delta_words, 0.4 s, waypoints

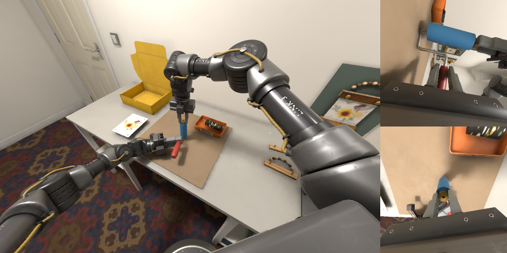R -35 467 527, 0 100 0, 97 0 -24, 24. L -55 535 450, 98 0 22, 0 -100 0, 22. Base. Head -16 44. Camera 1414, 0 69 72, 100 0 0

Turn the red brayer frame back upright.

R right 0 cw 54 close 15 L right 0 tipaway 0 close 22 B500500500
